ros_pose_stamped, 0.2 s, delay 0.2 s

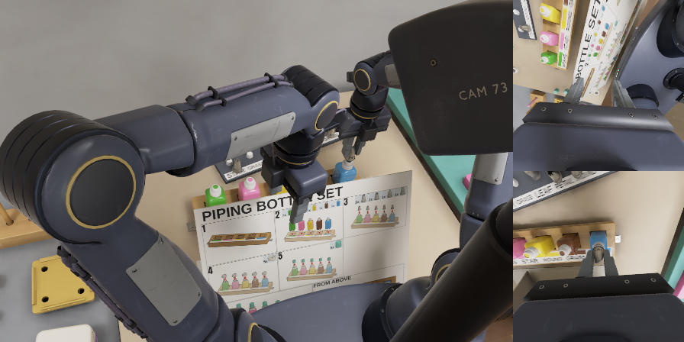R 484 -214 149, 1 0 -100, 1 -100 0, 18. L 272 33 322, 0 0 -100, -97 -23 0, 55. Base. Camera -133 235 951, 59 -21 -78, -28 -96 5
right_pose: {position: {x: 0.4838, y: -0.2142, z: 0.1492}, orientation: {x: -1.000, y: -0.005, z: -0.003, w: 0.002}}
right_gripper: {position: 0.0180}
left_pose: {position: {x: 0.2721, y: 0.0330, z: 0.3216}, orientation: {x: 0.784, y: -0.621, z: -0.001, w: 0.000}}
left_gripper: {position: 0.0547}
base: {forward: 0.0000, left: 0.0000, turn_left: 0.000}

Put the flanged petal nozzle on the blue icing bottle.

right_pose: {position: {x: 0.4826, y: -0.2137, z: 0.1397}, orientation: {x: -1.000, y: -0.005, z: 0.002, w: 0.001}}
right_gripper: {position: 0.0000}
left_pose: {position: {x: 0.2719, y: 0.0329, z: 0.3216}, orientation: {x: 0.784, y: -0.621, z: -0.001, w: 0.000}}
